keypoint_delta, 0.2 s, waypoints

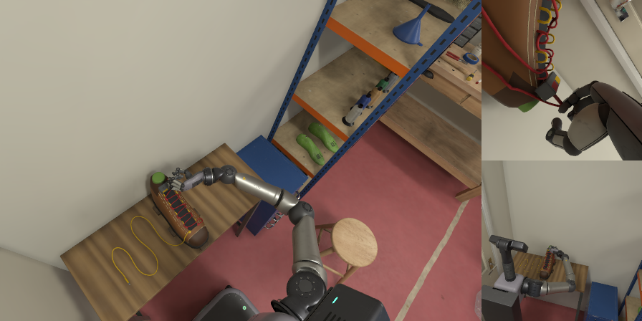R -112 809 412, -90 0 43, -43 -1 -90, 4, tips 14 27 90, 15 50 91, 5 36 62, -8 34 55. Base. Camera 1043, 14 84 52, 99 -17 0

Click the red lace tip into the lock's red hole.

R497495493499500497503500505t499500500i500497498m500500500r500500500 B500500500
